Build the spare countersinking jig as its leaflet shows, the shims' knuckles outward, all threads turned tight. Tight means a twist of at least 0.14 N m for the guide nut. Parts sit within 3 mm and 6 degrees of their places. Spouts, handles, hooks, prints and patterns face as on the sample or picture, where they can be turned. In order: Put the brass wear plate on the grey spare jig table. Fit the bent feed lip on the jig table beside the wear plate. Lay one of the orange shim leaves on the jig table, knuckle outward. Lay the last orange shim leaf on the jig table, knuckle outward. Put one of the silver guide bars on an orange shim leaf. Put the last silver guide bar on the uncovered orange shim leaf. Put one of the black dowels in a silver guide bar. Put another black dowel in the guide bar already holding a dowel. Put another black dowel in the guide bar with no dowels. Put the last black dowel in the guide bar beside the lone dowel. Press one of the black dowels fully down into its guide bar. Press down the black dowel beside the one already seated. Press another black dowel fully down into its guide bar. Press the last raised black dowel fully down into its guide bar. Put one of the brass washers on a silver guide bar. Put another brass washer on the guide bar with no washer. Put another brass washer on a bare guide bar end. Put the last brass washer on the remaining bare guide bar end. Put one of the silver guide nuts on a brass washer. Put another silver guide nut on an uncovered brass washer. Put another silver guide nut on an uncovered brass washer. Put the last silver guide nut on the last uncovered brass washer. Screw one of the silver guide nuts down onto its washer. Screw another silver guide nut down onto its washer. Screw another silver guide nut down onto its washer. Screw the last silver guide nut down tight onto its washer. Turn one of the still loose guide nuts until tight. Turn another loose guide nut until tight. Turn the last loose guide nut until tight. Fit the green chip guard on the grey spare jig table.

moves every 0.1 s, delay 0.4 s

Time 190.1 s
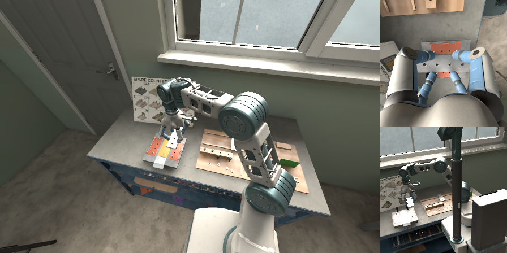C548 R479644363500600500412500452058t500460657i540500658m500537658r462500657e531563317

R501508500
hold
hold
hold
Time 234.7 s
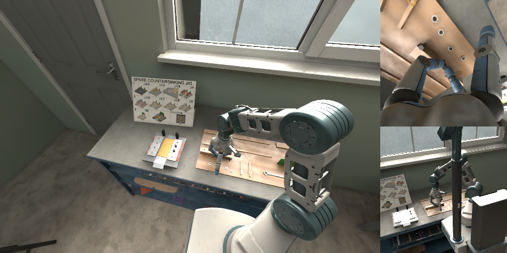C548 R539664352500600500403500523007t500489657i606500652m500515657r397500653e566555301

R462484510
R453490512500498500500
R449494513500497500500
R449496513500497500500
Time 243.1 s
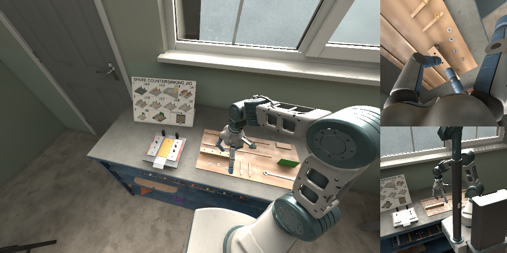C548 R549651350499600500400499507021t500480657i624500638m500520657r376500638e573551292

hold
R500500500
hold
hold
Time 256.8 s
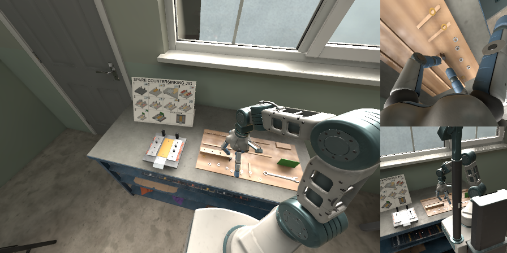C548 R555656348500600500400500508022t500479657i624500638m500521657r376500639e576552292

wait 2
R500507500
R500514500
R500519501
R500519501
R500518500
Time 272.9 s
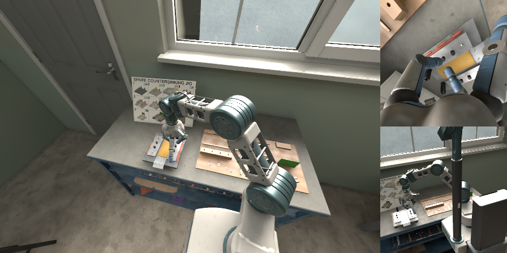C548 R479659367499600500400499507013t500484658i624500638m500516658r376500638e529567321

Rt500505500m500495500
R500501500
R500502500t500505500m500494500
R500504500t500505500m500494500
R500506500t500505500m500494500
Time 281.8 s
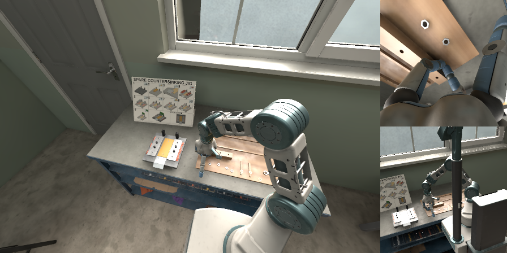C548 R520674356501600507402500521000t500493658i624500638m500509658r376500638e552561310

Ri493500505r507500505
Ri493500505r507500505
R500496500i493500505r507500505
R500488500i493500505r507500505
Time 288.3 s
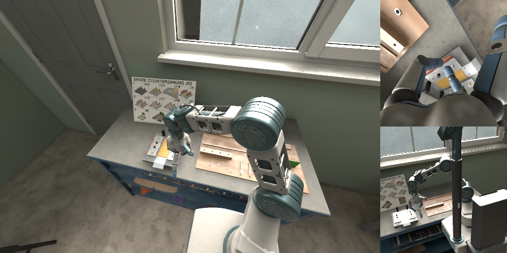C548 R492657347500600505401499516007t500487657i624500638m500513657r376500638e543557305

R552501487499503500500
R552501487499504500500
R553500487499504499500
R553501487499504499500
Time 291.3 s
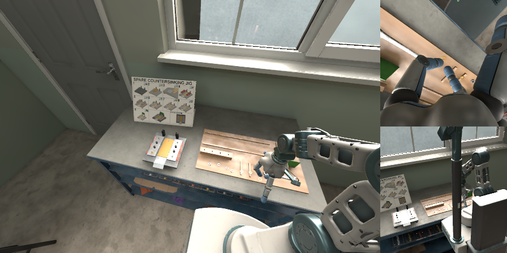C548 R589667323500600499407500537007t500487657i624500638m500513657r376500638e588550273

hold
hold
Rt500504500m500496500
hold
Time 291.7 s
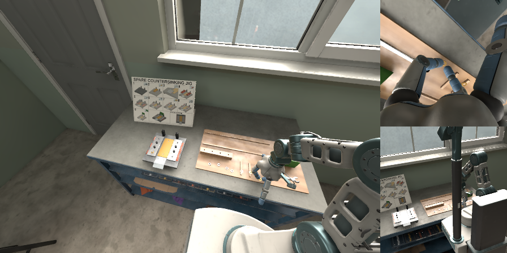C548 R589674323500600500407500537007t500487657i624500638m500513657r376500638e588552278

Rt500505500m500496500
Rt500505500m500495500
Rt500501499m500498499
Rt500505497i497500503m500492496r502500502
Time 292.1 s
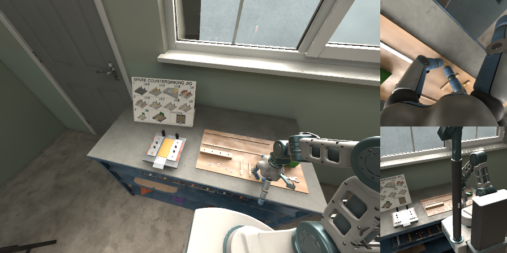C548 R589675323500600500407500537004t500488657i624500638m500512657r376500638e588553279

Rt500509495i494500505m500487492r505500505
Ri493500506m500486492r507500506
Ri493500505r507500506
Rt500509495i493500505r507500506
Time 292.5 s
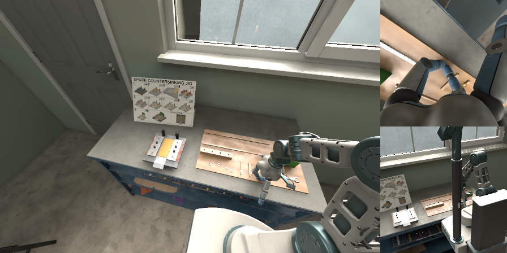C548 R589675323500600500407500537000t500492657i624500638m500508657r376500638e588553278

Ri493500505r507500505
Ri493500505r507500505
Ri493500505
R500499500i493500505r506500504
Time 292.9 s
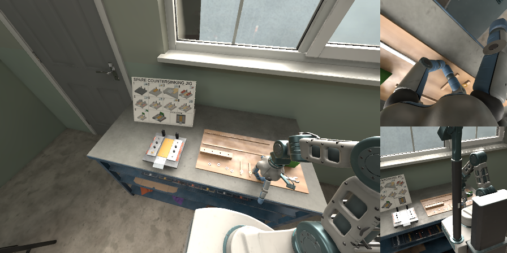C548 R589675323500600500407500537000t500492657i617500644m500508657r383500644e588553279

R498493501i493500504r506500503
R493485503i492500504
R480484509i493500504r504500502
R467488516i494500503r506500503
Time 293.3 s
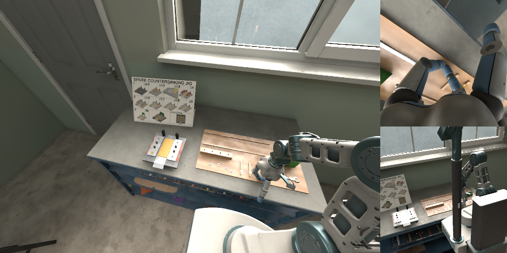C548 R589675323500600500407500537000t500492657i608500650m500508657r390500650e588553278

R456492522500501500500r507500503
R451494524
R448495525
R448495525
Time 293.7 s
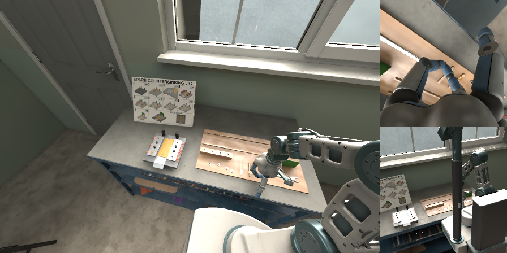C548 R581669326500600500407500537000t500492657i600500655m500508657r397500653e586551277

R448495525
R449495525
R449495525500501501500
R449495525e476510525
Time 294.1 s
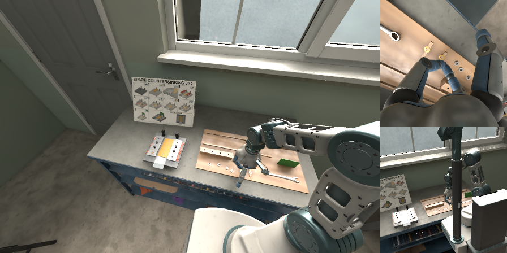C548 R560666337501600500408501538000t500492657i598500656m500508657r402500655e578552287

R449495525e474511524
R448495524e472512524
R448495525
R449495525501501500500
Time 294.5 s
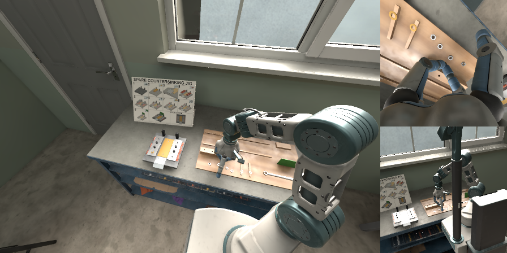C548 R541664346500600499408500539000t500492657i598500656m500508657r403500655e570554296

R449495525
R448495524
R449496524
R450496524
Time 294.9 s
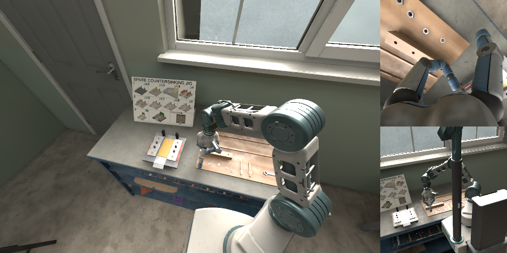C548 R516662358500600499408501540000t500492657i598500656m500508657r403500655e554560309

R454498522500501500500
R461501519
R473505513
R484508508
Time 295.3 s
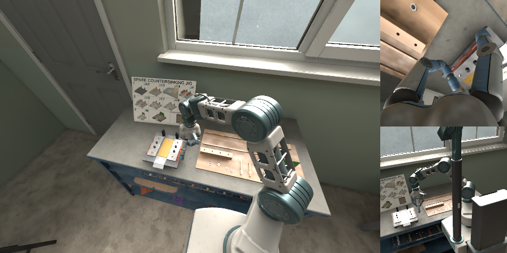C548 R497660367501600500408501540000t500492657i598500656m500508657r403500655e543564317

R493506504
hold
hold
hold
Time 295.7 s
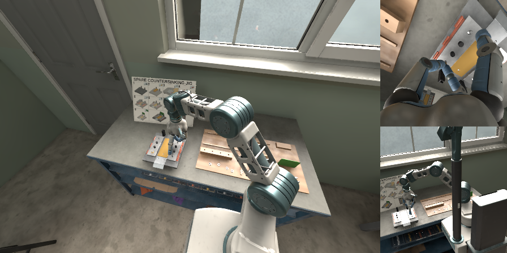C548 R482662374501600499409501541000t500493657i598500656m500508657r403500655e528572326

hold
hold
hold
R500501500
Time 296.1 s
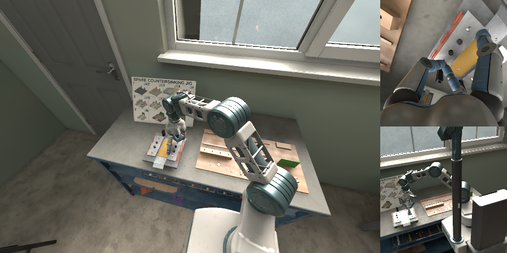C548 R481662374500600500409501541000t500492657i598500656m500508657r403500655e528572326

R500503500
R501504499
R501505499
R500506500
R500505500
hold
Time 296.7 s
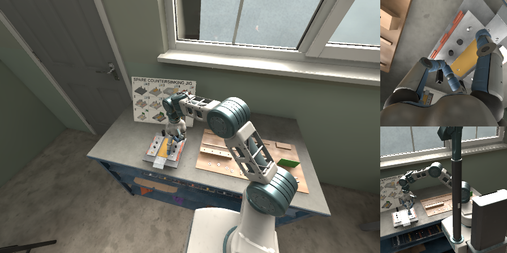C548 R481663374501600500409501541000t500493657i598500656m500508657r403500655e528572326

hold
R500500500
hold
Rt500508496i502500499m500487493r498500500
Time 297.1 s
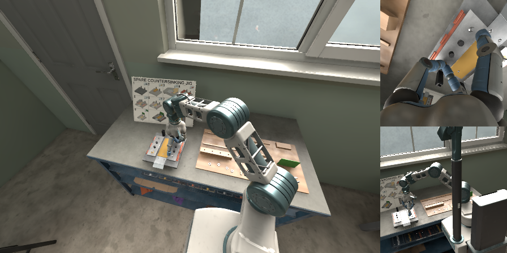C548 R481665374500600500409501541000t500493657i598500656m500508657r403500655e528573327

Rt500503498i511500494m500494496r489500494
Rt500497500i520500488m500502499r484500491
Rt500494500i519500488m500505500r481500488
Ri514500490m500506501r483500488
Ri511500491m500504501r487500490
Ri507500494
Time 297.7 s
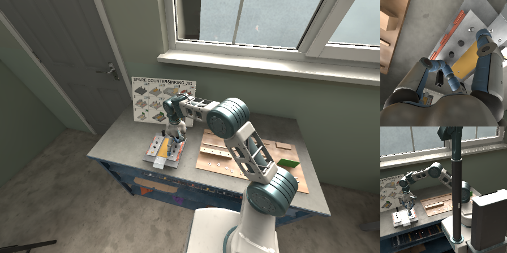C548 R481665374500600500409501541000t500493657i600500655m500508657r400500654e528573327

hold
hold
R502491499500501500500
R505483497500503500500
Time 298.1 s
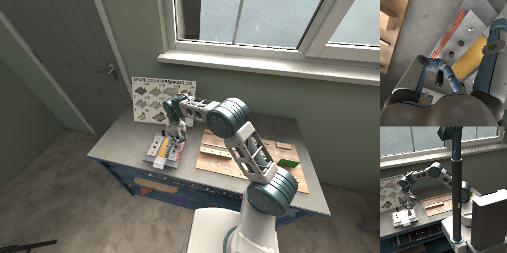C548 R481665374500600500409501541007t500487657i621500641m500513657r378500640e528573327

R517479492500507500500
R531482485500511500500
R542487480500514500500e536483478
R547493477500517500500
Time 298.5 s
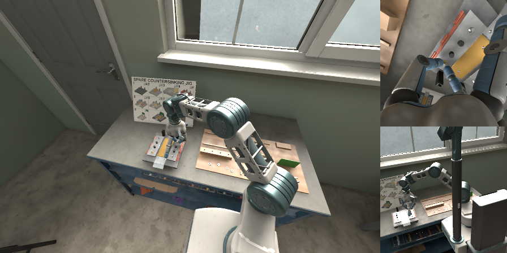C548 R482664374501600500409501541007t500487657i624500638m500513657r376500638e528572326

R548498477500518500500
R546500478499518500500
R544500478499518500500
R543500479499518500500
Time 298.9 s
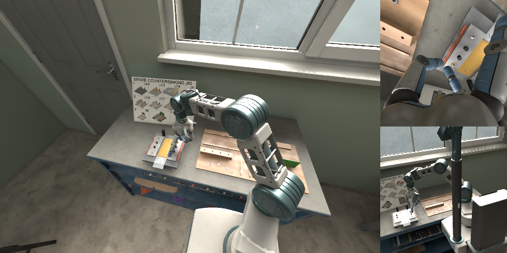C548 R493657369500600500416500554008t500487657i624500638m500513657r376500638e539565319

R542500479500518500500
R542500480500518500500
R542500480499518499500
R543500480499519499500
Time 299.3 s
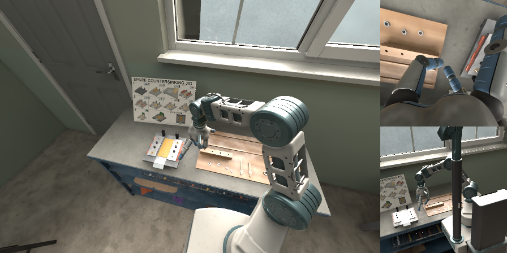C548 R513656359500600500434500575008t500487657i624500638m500513657r376500638e553559309

R543500479499519500500
R545500478500518500500
R547500477500518500500
R547501477500517500500
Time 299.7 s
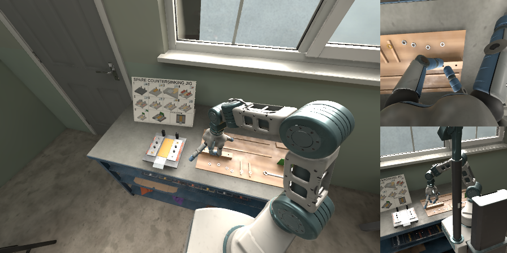C548 R531656351500600501456499590008t500487657i624500638m500513657r376500638e565554299

R545503478499515500500
R539505481499513499500
R527508487499509499500
R516509493500505500500
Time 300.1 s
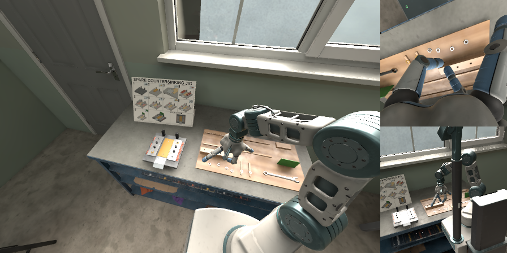C548 R552657340500600501485499599008t500487657i624500638m500513657r376500638e578550284

R507507497500502500500
hold
R500500500
hold
